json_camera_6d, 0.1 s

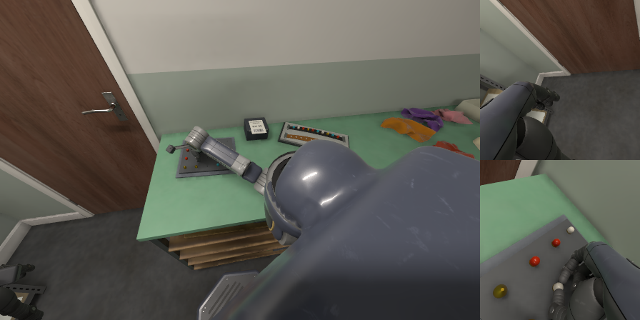R -208 -10 787, 0 67 74, -39 -68 62, 1, tips 18 34 106, 19 58 107, 7 43 65, -10 41 57, -21 40 52. L -455 285 346, 0 67 75, 76 48 -43, 96, tips 15 12 123, 21 -106 124, 4 -106 125, -13 -107 122, -28 -104 102. Base. Head -50 48. Camera 598, 0 -67 -75
{"right": {"position": [-0.208, -0.010, 0.787], "rotation": [-0.920, 0.292, -0.261, -0.392, -0.684, 0.615], "gripper": 0.001, "thumb": [0.018, 0.034, 0.106], "index": [0.019, 0.058, 0.107], "middle": [0.007, 0.043, 0.065], "ring": [-0.010, 0.041, 0.057], "little": [-0.021, 0.040, 0.052]}, "left": {"position": [-0.455, 0.285, 0.346], "rotation": [0.647, -0.568, 0.508, 0.762, 0.483, -0.431], "gripper": 0.096, "thumb": [0.015, 0.012, 0.123], "index": [0.021, -0.106, 0.124], "middle": [0.004, -0.106, 0.125], "ring": [-0.013, -0.107, 0.122], "little": [-0.028, -0.104, 0.102]}, "base": [0.000, 0.000, 0.000], "head": [-0.867, 0.841]}

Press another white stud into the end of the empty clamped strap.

{"right": {"position": [-0.205, -0.023, 0.774], "rotation": [-0.920, 0.293, -0.260, -0.391, -0.683, 0.617], "gripper": 0.000, "thumb": [0.019, 0.041, 0.103], "index": [0.020, 0.052, 0.104], "middle": [0.007, 0.044, 0.063], "ring": [-0.011, 0.042, 0.056], "little": [-0.021, 0.040, 0.052]}, "left": {"position": [-0.454, 0.284, 0.346], "rotation": [0.647, -0.568, 0.509, 0.762, 0.483, -0.430], "gripper": 0.096, "thumb": [0.015, 0.012, 0.123], "index": [0.021, -0.106, 0.124], "middle": [0.004, -0.106, 0.125], "ring": [-0.013, -0.107, 0.122], "little": [-0.028, -0.104, 0.102]}, "base": [0.000, 0.000, 0.000], "head": [-0.865, 0.841]}
